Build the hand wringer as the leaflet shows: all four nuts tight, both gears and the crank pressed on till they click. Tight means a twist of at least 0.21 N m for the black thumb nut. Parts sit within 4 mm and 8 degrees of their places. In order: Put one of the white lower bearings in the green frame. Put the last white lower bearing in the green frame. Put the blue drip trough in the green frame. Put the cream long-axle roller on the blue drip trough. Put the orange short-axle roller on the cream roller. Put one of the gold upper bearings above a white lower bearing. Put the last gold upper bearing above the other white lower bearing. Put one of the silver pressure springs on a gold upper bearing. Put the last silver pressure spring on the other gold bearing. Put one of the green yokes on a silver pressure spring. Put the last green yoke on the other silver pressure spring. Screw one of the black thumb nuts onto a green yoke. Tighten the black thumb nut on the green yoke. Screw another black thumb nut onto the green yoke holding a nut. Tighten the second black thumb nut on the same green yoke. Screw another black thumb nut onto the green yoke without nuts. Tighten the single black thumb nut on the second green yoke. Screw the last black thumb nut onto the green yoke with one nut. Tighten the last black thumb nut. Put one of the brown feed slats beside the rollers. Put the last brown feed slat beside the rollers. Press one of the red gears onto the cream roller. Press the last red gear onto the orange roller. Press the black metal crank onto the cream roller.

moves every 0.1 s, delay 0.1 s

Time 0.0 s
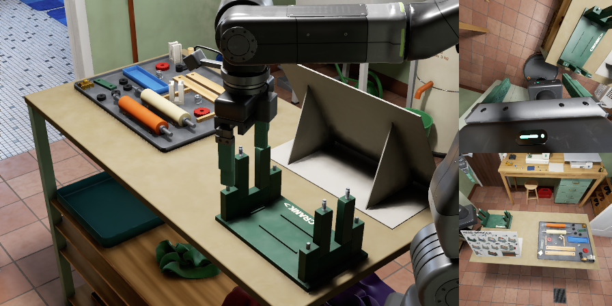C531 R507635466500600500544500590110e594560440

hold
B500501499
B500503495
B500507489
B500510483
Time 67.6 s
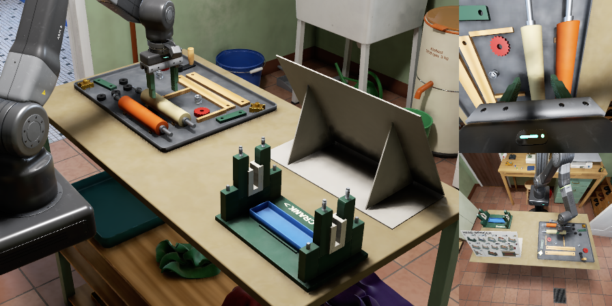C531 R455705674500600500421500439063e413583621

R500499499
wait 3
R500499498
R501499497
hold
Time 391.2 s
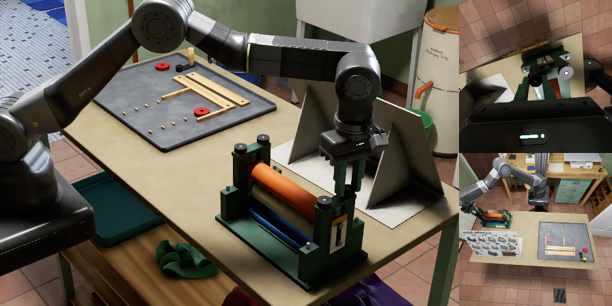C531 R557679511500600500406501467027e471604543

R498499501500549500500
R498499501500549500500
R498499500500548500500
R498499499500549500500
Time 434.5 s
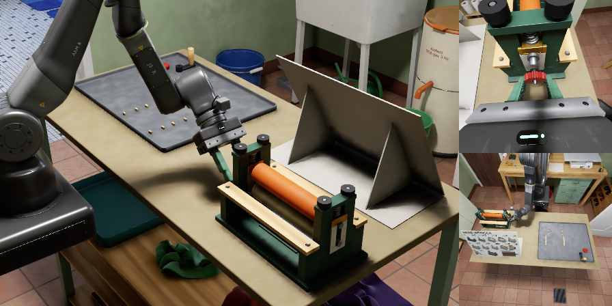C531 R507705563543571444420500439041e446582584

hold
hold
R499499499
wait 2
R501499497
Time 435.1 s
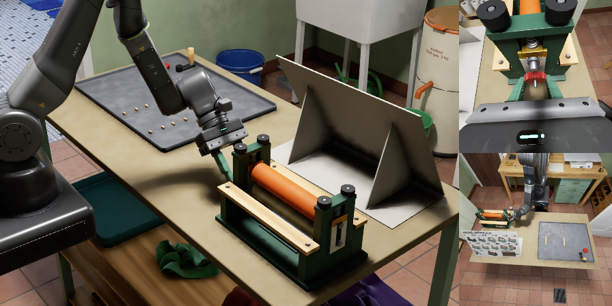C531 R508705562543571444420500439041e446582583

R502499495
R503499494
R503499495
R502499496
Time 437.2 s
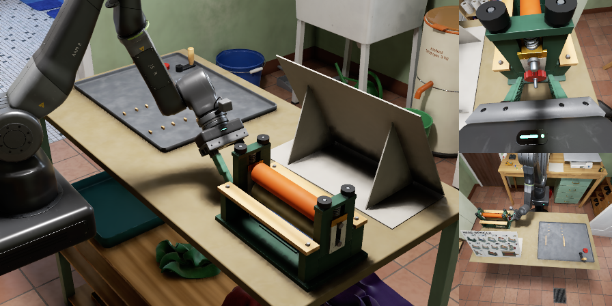C531 R508705562543571444421500439051e446582583

R485483523503500502500
R480485537506501504500
R479493547508502507500
R480499553510502508500
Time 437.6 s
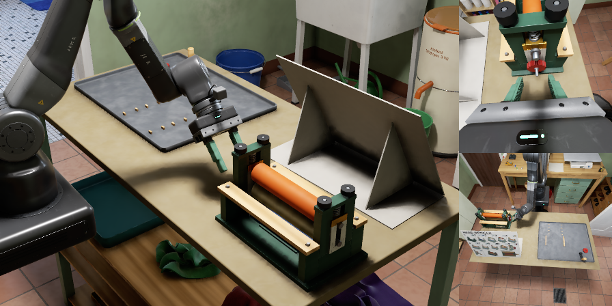C531 R502700574539576448420500440051e436577589

R480501554510502508503
R480502554510502508500
R480502554511502508500
R480503554511502508500
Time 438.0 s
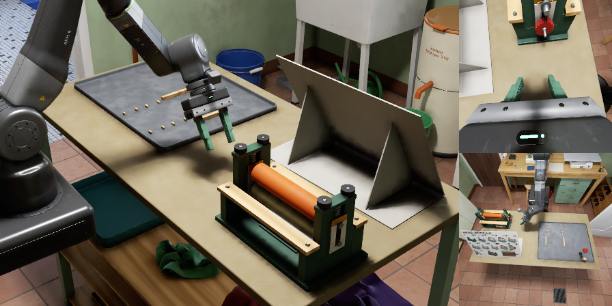C531 R494701598529587460418500442051e429576597

R481503554511502508500
R481503555511502508500
R481503554511502508500
R481503554511502508500
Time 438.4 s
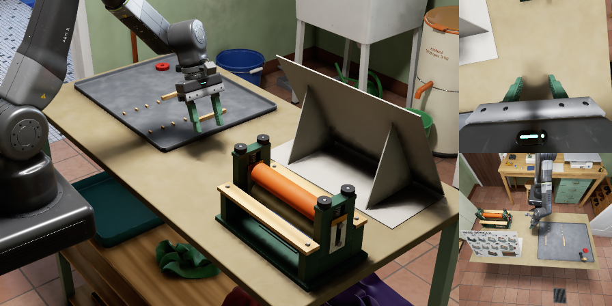C531 R486702622518595474417500445054e425578604

R481503554511502508500
R481502554512502508503
R482502554512502507500
R482502554511502507500
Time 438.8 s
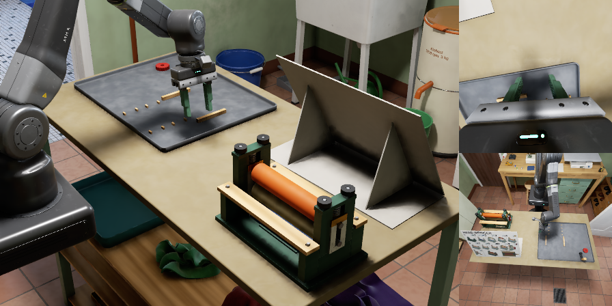C531 R479703646506599490415500447054e424581611

R482502554511502507500
R482502554512502507500
R482502554512502507500
R482502554512503507500
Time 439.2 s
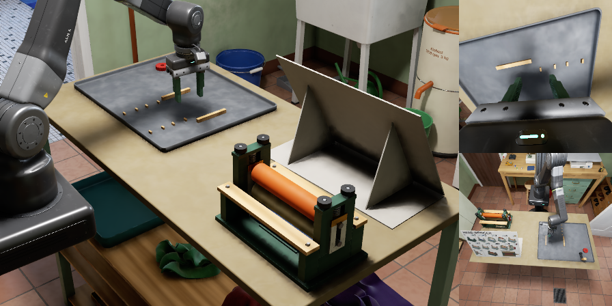C531 R471704670497600506414500449057e423586619

R482501554512503507500
R483501554512502507500
R483501554512502507503
R483501554512502507500
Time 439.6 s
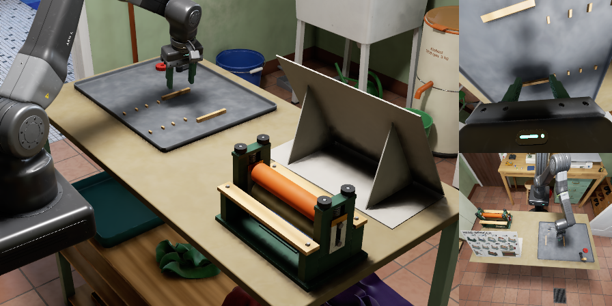C531 R464705695487596523412500452057e423592627

R483501554512502506500
R484501554512502506500
R483501554512502506500
R483501553512502506500
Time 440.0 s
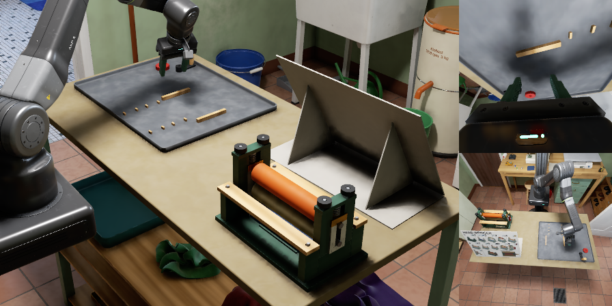C531 R456706719480589540411500454060e422601635

R484501553513502506500
R484502553513503506500
R485504552512503506500
R486506546511502506500
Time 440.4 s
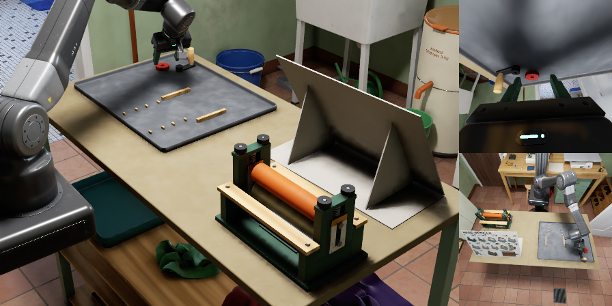C531 R449707743474579555410500457060e421612644

R490508536509502505500
R495509520506501502500
R499509507
R501506500
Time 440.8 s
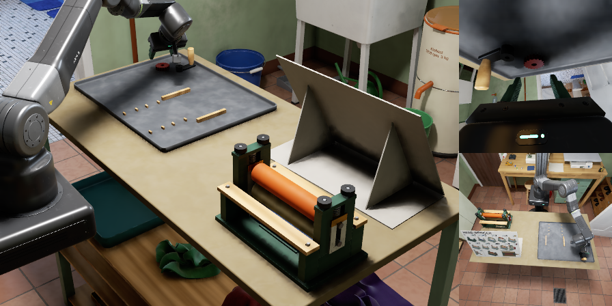C531 R445710756471571564409500458060e422620649

R501502498501501501500
hold
R500499498500500500500
R500499499
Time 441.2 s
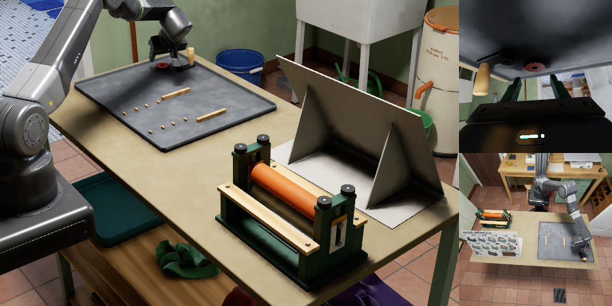C531 R446712756471571565409500459060e422621649

hold
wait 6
R500498498
hold
hold
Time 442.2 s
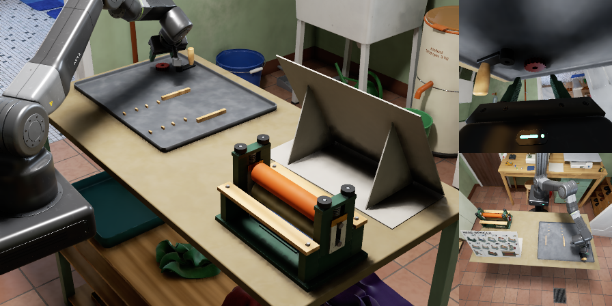C531 R446712756471571564409500459060e422621649

hold
R500510498
R500520497
R500518498
R499508499
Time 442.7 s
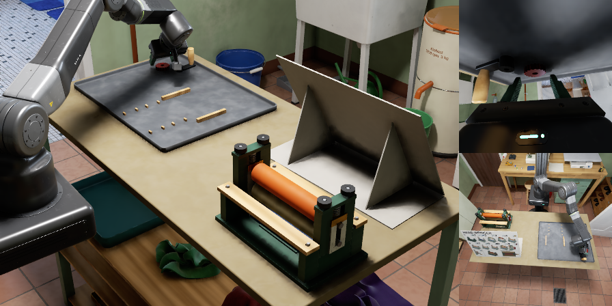C531 R446717756471571564409500459060e423624650

R499503498
hold
hold
R500498499500500500460
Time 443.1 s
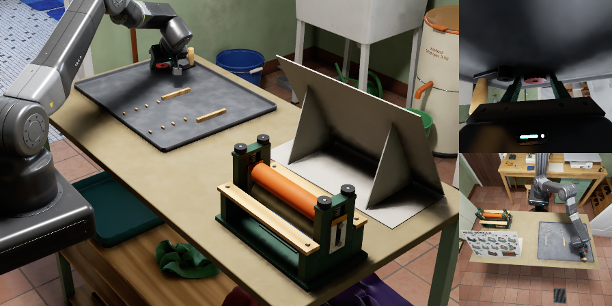C531 R446719756471571564409500459060e423624651

R500498499500500500460
R500499499500500500460
hold
hold
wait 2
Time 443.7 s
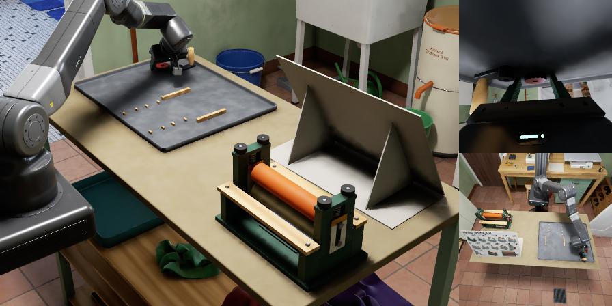C531 R446719756471571564409500459059e423625651

R500498499500500500460
R500498499500500500490
R499499499501500500490
R499499498501500500490
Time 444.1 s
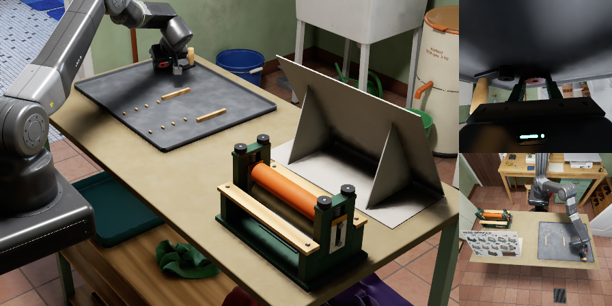C531 R446719756471571564409500459041e423625651

hold
hold
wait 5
R503487492498500499500
R506476482495499498500
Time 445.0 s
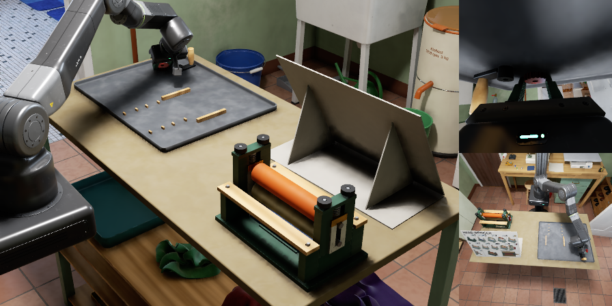C531 R446719755471571564409500459041e423623650

R510475466492498496500
R514483453490498495500
R517487447489498494500
R518489446488498494500
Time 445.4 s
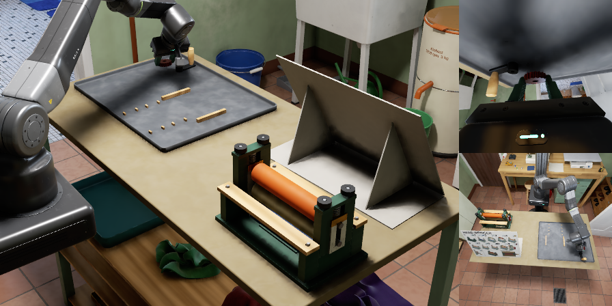C531 R451709737475581553410500456040e423608641

R517490445488498494500
R518491445488498494500
R517491444488498494500
R518491444488498493500
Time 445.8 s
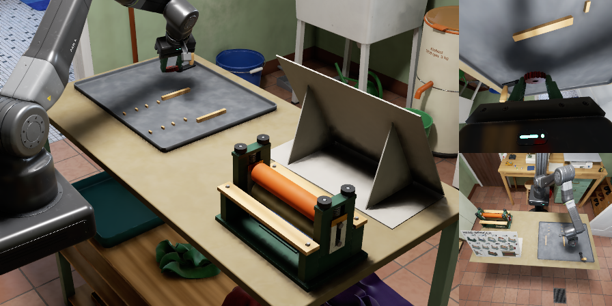C531 R458706716480590539411500454040e423597632

R518491444488498493500
R518492445488498494500
R518492445488498494500
R518491444488498493500
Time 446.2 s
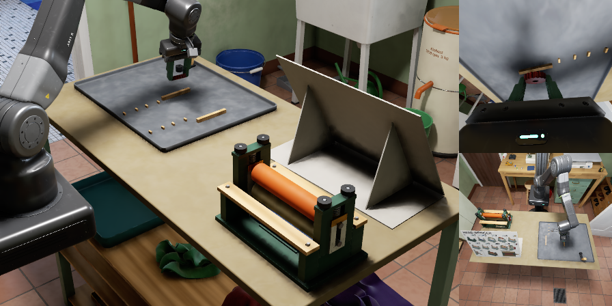C531 R465702693487597523412500452040e422588623

R518491444488498493500
R518491444488498493500
R519491444489498493500
R519491445489498493500
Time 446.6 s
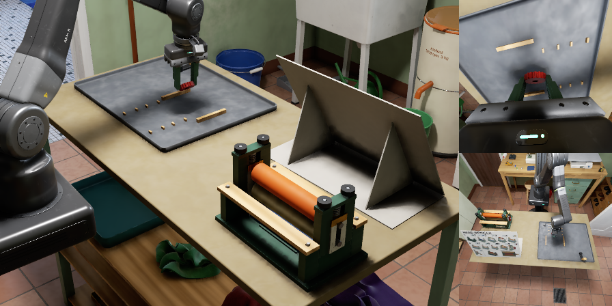C531 R472699669497600505414500449040e422582614

R518490445488499493500
R518490445488499492500
R519490444489498492500
R519490445489498493500
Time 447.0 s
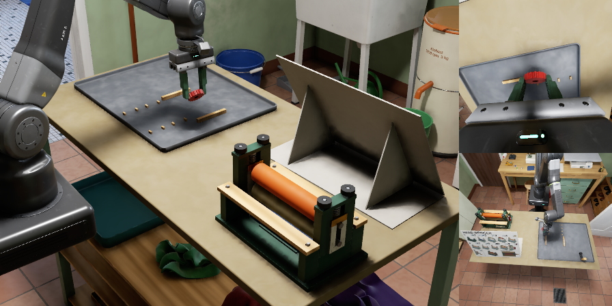C531 R480695645507599489415500447040e421576605

R518490445489498493500
R518490445489498492500
R518490445489498492500
R519490445489498492500
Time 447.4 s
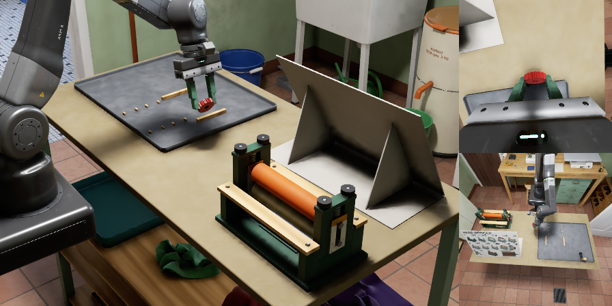C531 R487690621518595474417500445040e421573597

R519489445489498492500
R518489445489498492500
R518490446489498492500
R518491446489498492500
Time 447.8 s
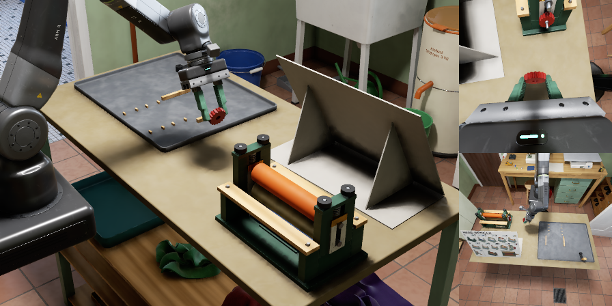C531 R495686597528587460418500442040e422570589

R518491446489498492500
R518492446489498491500
R516495452491498492500
R513500462493499494500
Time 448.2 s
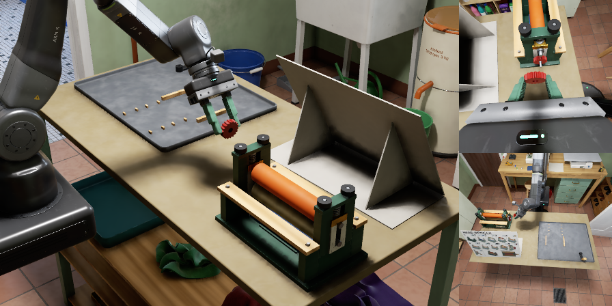C531 R502683574539576448420500440040e425570582

R507505478495499496500
R502509491
R500506498
hold
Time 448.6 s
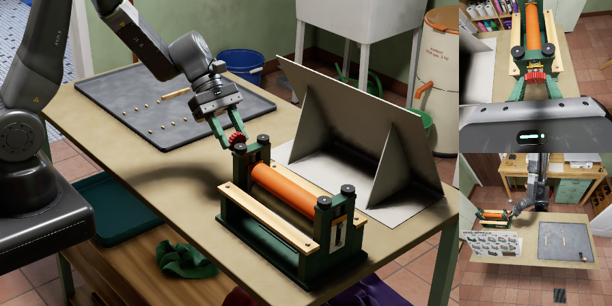C531 R505685566543571444421500439040e429571581

hold
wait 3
R499500501
hold
hold
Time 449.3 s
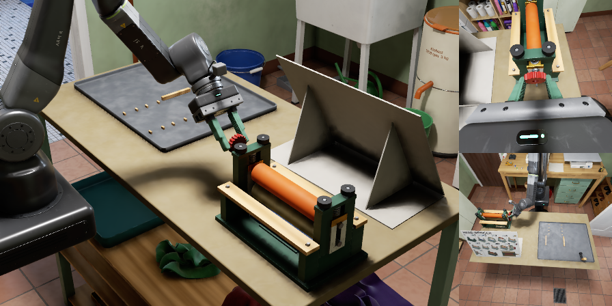C531 R505686566543571444421500439040e429571581

hold
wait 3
R499507499
R499516499
R500519499
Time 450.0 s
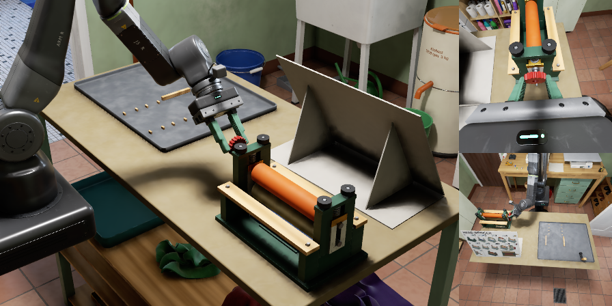C531 R505689566543571444421500439040e432573582

R500517498
R501510496
R503503494
R503499494
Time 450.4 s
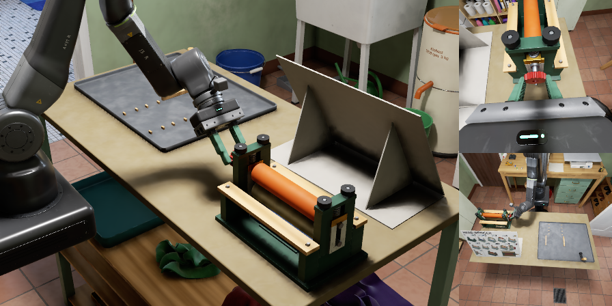C531 R506694565543571444421500439040e436575582

R503499495
R503499496
R503499496
hold
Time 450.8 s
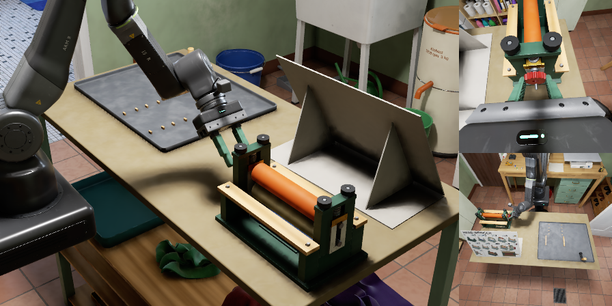C531 R508694563543571444421500439040e437575581

hold
hold
R500499498
R502499495
R503500494
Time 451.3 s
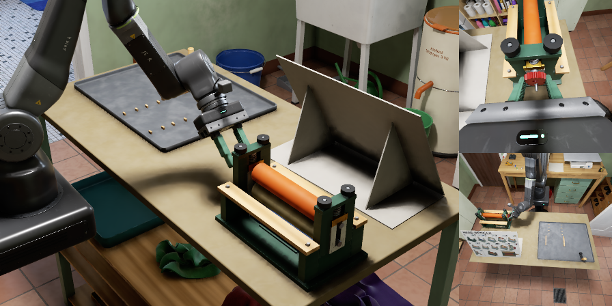C531 R508694562543571444421500439040e438575580

R503500495
R502499496
hold
hold
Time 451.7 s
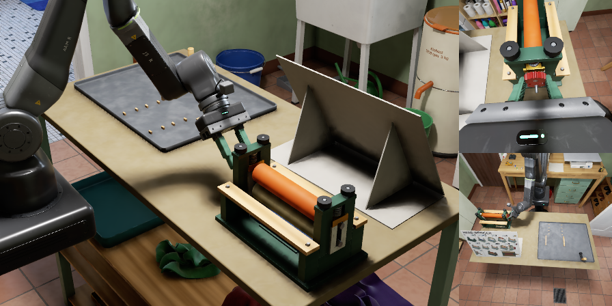C531 R509694561543571444421500439040e438576580

hold
R498499501
R495499504
R495499504
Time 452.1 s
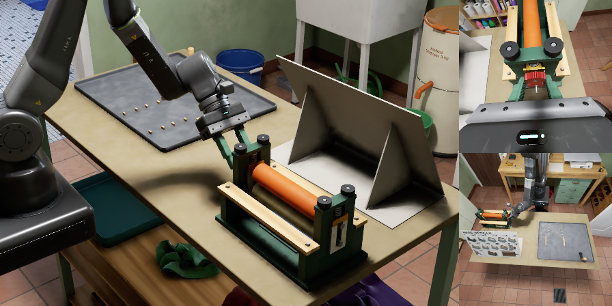C531 R509694561543571444421500439040e438575580

R496499503
hold
hold
R497499502500500500511
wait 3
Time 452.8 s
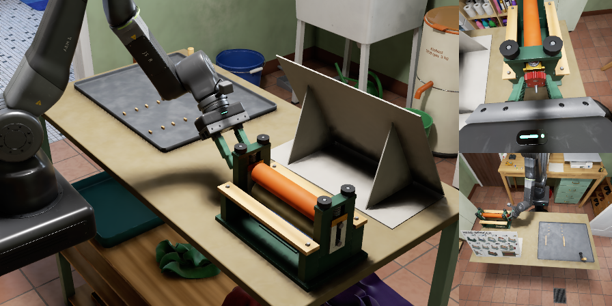C531 R508694562543571444421500439051e438575581

hold
hold
hold
hold
R492491511501501501500
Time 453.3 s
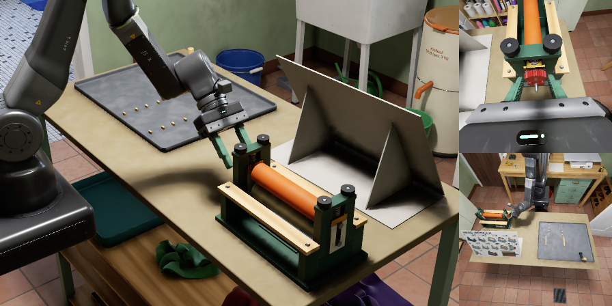C531 R508694562543571444421500439051e437575581

R485483524503502502500
R481486539505503504500
R481495549508505506500
R482501555510506507500
